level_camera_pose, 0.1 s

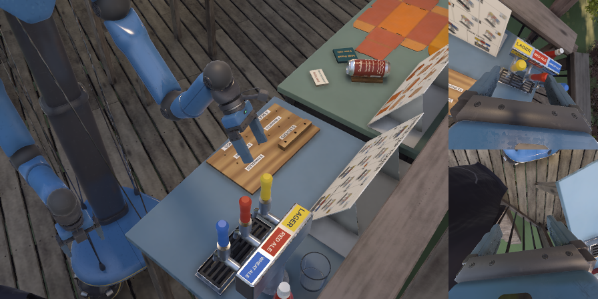R -468 1191 663, 0 100 0, 84 0 54, 94. L 49 907 785, 42 81 -41, -41 -24 -88, 94. Base. Camera 1341, -3 76 65, 100 4 0
R383798416500600500584500554094 L512727446542581459459476412094 B500500500

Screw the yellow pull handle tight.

done
